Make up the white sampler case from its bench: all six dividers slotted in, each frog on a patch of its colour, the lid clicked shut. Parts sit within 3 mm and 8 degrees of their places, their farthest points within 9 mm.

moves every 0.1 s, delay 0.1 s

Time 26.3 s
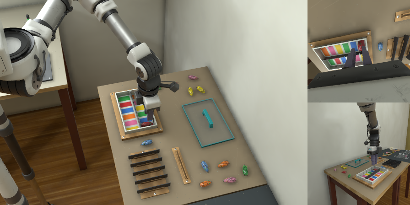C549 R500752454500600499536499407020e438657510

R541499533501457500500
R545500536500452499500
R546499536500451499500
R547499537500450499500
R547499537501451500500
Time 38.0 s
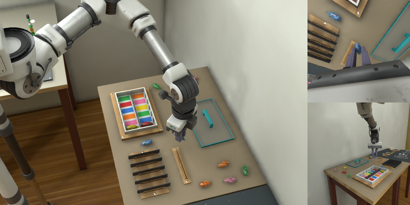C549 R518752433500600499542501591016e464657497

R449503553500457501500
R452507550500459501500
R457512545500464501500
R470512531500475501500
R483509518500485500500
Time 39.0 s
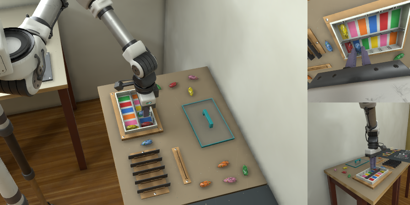C549 R495757458500600499474501597016e435653510

R500500500500500500500
R500503500
R500509500
R500514500
R500516500
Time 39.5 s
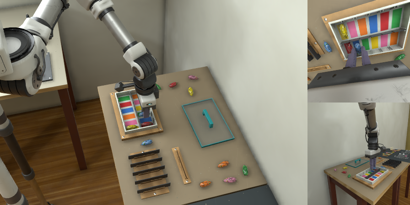C549 R494760458500600499474501597016e436655510

R501513500
R501509499
R501504497
R501501495
R501500495
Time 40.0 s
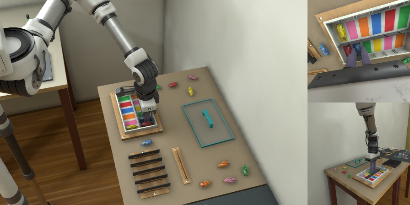C549 R495764457500600499474501597016e438658510

R501500496
R501500497
hold
hold
hold
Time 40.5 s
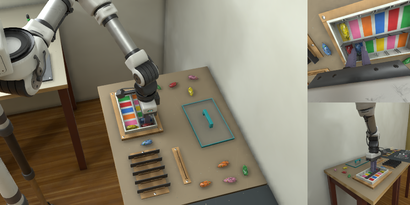C549 R495764456500600499474501597016e439658510

R499500502
R499500503
hold
R500501501500500500504
hold
R500500501
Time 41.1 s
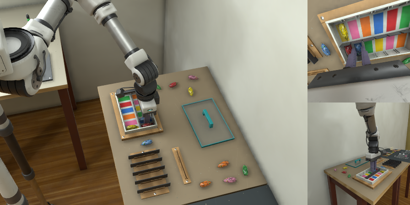C549 R495764456500600499474501597016e438658510

R500494501
R500486500
R500475499
R503469496
R513475488500501500500
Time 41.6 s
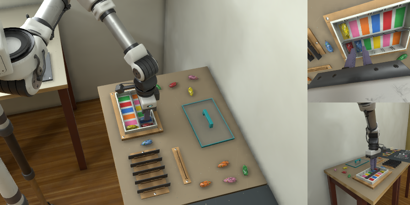C549 R495755456500600499474501597020e436652509

R523488478500502500510
R536497467500503500500
R545499459500504500500
R550499454500504500500
R551500452500504500500
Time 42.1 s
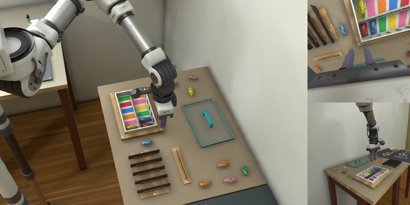C549 R513752440500600499480501598030e457655501

R551500453500504499500
R550500453500504499500
R550499453500504499500
R551499453500505499500
R551501453500505499500
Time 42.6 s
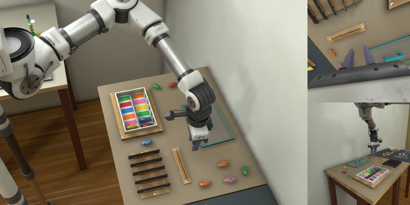C549 R539752416499600499487500599030e482662480

R550503454500504499500
R546508457500504499500
R540511463500503499500
R528511475500502499500
R516508487500501499500
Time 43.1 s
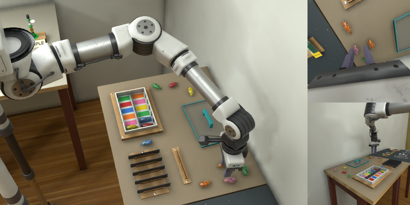C549 R560756397499600500493500600030e496671456

R507504496
hold
hold
hold
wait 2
R500500501
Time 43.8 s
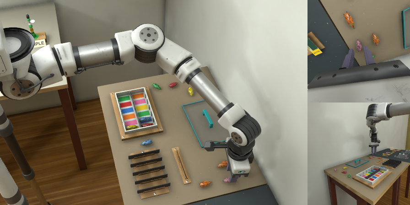C549 R562757396500600500493500600030e497672454

hold
hold
hold
R501506500
R501513500
R501517500
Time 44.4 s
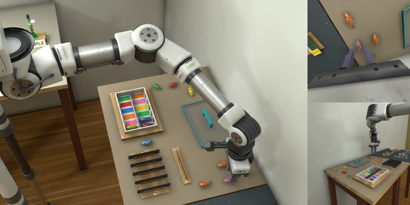C549 R562760396500600500493500600030e497674454

R500516500
R500513500
R500509500
R500504500
R500501500
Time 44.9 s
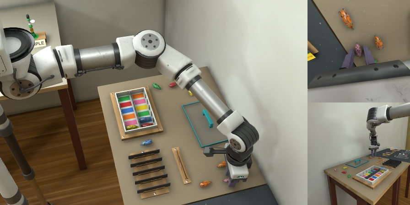C549 R562765396500600500493500600030e498677453

hold
R500500500500500500484
hold
hold
hold
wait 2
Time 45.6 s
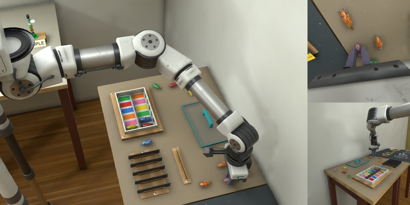C549 R562765396500600500493500600016e498677453

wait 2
R500493500
R500485500
R500473500
R497467502500503500500
R489472508500511500500
R479485516500521501500
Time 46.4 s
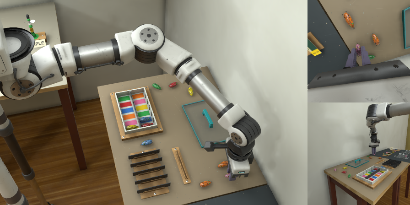C549 R561754396500600500496500600016e496670457

R468496525500533501500
R460500531500543501500
R454501534500548500500
R453501535500550500500
R452501535500550501500
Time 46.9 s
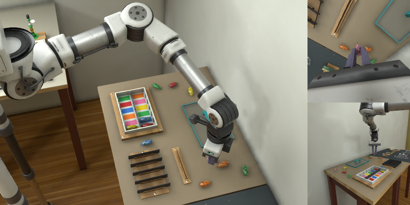C549 R543752410501600499558500581016e484665478

R453501535500550501500
R453501535500550501500
R453501535500550501500
R452500535501550501500
R453500535500550500500
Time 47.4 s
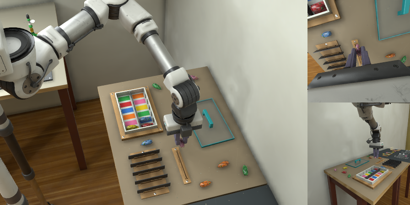C549 R519752427500600499600500508016e465661497

R453501535500550501500
R453501536500550501500
R453501535500550501500
R453503534500549500500
R457507532500546500500
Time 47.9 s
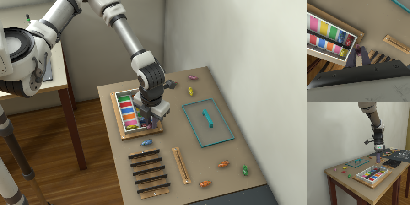C549 R495752444500600499570499429016e439655509

R462511528500540501500
R475510519501528501500
R486507510501516500500
R495504504500507500500
hold
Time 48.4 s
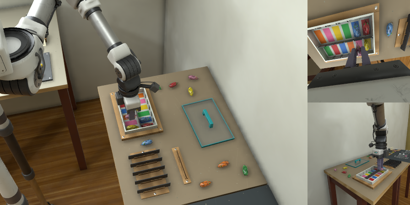C549 R481756454501600499526499403016e426653512

hold
hold
hold
hold
R500506500
R499512500
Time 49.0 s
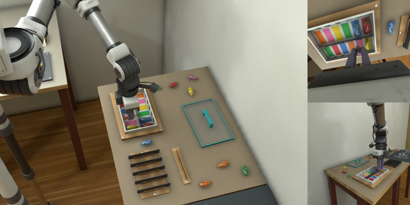C549 R481757455500600499525499403016e426653512

R499516500
R500515500
R501510499
R501506498
R501502496
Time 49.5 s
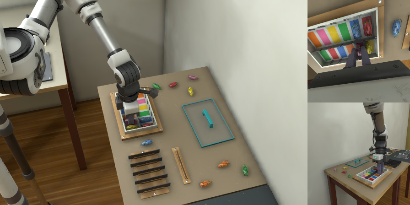C549 R481763454500600499525499403016e429658512

R501501495
R502500495
R501500497
hold
R500500499
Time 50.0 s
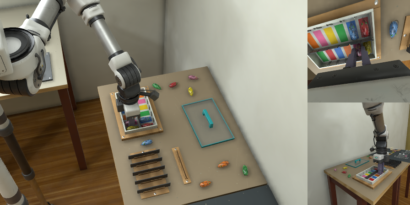C549 R482764452500600499525499403016e431658512

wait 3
R500500502
R499500503
R499501503
R499501501500500500504
R500501501
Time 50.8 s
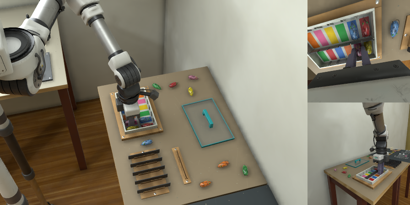C549 R482764453500600499525499403016e430658512

R500500501
R500494501
R500485500
R501475499
R504470497500498500500
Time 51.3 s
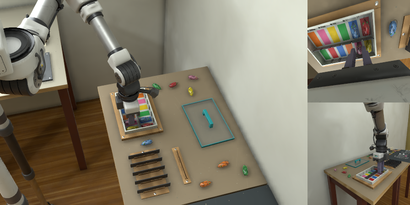C549 R482758453500600499525499403020e428654512

R515476491501494499500
R528488485501489499510
R544497477500483498500
R555500472500479498500
R561500468500477497500
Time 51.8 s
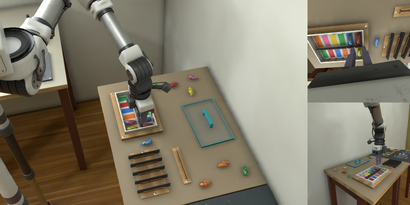C549 R498752445502600500546499411020e443654507

R562500467500477497500
R561500468499476497500
R562499468499476497500
R562499468499476496500
R562499467499477496500
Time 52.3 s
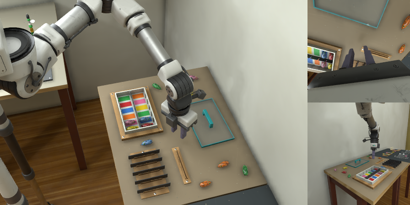C549 R529752429506600501578496438030e470661493

R561499468499477496500
R561499468499476496500
R562501468498476496500
R561503468498477496500
R557508471498479496500
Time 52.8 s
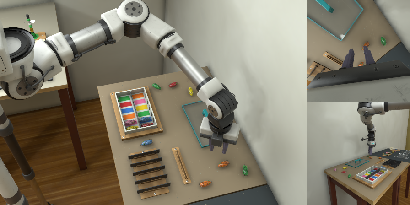C549 R559753413510600502596491474030e489668471

R550511475499481497500
R534511483499487497500
R519507491499493498500
R508503498
hold
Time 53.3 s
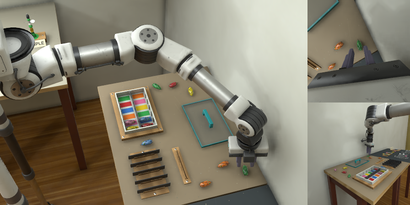C549 R575757405512599502599488495030e497675455

R501501500
hold
hold
R500507500
R501513500
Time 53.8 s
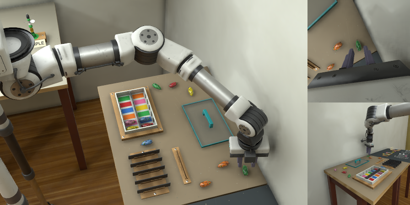C549 R575758405512599502599488494030e497675455

R502517500500501501500
R502516501
R502513501
R501509500
R501504500
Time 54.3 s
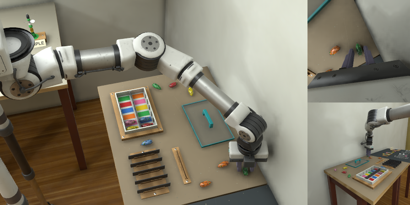C549 R576765405511599502599489493030e497679453

hold
hold
R500500500500500500484
hold
hold
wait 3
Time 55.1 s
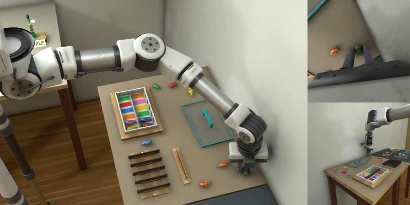C549 R576765405512599502599489493016e497680453

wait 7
R499500499
hold
R500500500
hold
hold
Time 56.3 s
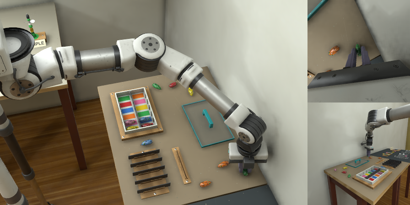C549 R576765405512599502599489493016e497680453

R499492499
R497483499
R495470501
R490466503501502500500
R480474513501508501500
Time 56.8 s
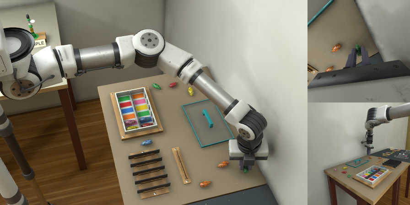C549 R574757405512599502599488493016e496673456

R467488522501514502500
R454498535502520502500
R445501541502524502500
R440502545502526503500
R440502545502526504500
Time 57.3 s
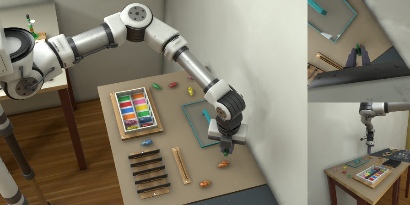C549 R554752419511599502593491463016e483665481

R440502545502526503500
R439501545502527503500
R439501545502527503500
R439501545502527504500
R439502545502527503500
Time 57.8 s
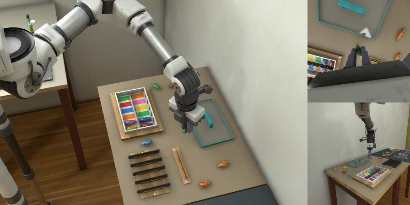C549 R524752441508600501567495426016e457658502

R440503544501526503500
R443508542501525503500
R450512537501522503500
R465511526500516502500
R480508515500509501500
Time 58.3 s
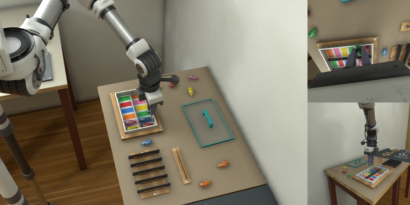C549 R496755461505600500531499405016e429654512

R492504506
hold
R500500500500500501500
hold
hold
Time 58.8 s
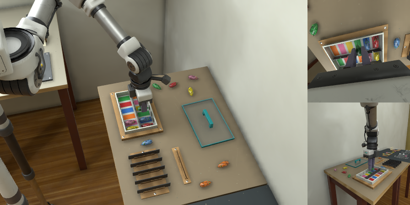C549 R493757463504600500525499403016e428654512

hold
R501506500
R500512501
R500516500
R500515500e503514502
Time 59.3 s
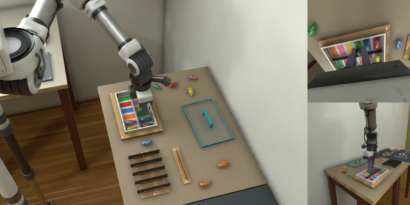C549 R493761464503600500526499403016e429656512

R500512500
R500507501500500500504
R500503500
hold
hold
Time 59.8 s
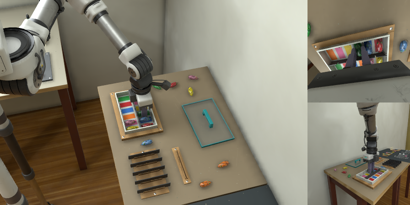C549 R493764464503600500525499403020e429660513

hold
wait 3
R500492500
R500483500
R501473498
R504469493
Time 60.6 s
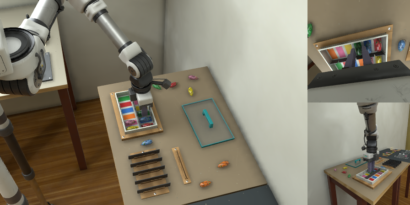C549 R493760464504600500526499403020e428656512

R514477480500499500500
R524490466500498500510
R534499451500498501500
R540500443500498501500
R543500439500498500500
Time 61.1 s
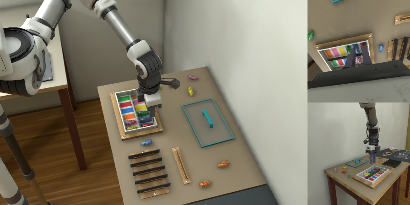C549 R504752448503600500528499404027e448655506

R542500438500498500500
R542499438499498501500
R543499438499498501500
R543500439499497500500
R542502439
